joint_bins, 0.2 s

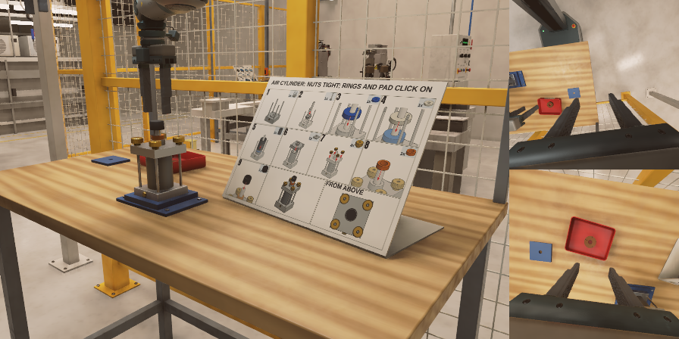R joints 85 14 -90 80 -95 88 68, 660 -14 1018, 0 0 -100, -3 -100 0, 70. L joints 117 57 -93 98 -72 107 -136, 560 384 1296, -1 -1 -100, -1 100 -1, 70. Torso joints 813. Base. Camera -100 -953 1140, 76 60 -24, 62 -79 -1

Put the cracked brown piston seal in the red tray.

done
